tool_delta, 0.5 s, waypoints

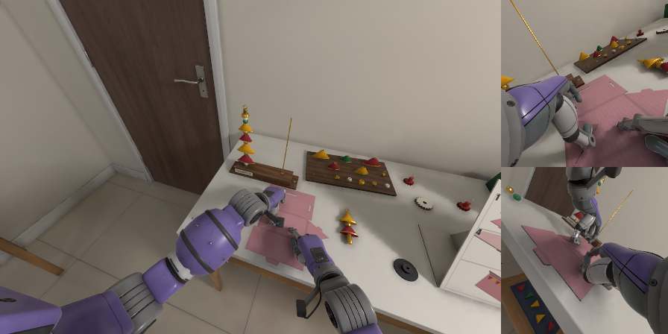R 147 580 235, -5 93 36, -12 -37 92, 0, tips 33 78 94, 29 110 121, 6 40 64, -10 37 59. L 100 554 358, 28 96 5, -41 17 -90, 32, tips 16 -15 108, 16 -79 108, 6 -44 74, -10 -40 66. Base. Camera 566, 0 69 72, 100 0 0

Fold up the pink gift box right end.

R500496505503499500500t500500500i500487503m500500500r500500500 L464497454499491510501t500501500i500500500m500500500r500500500 B500500500
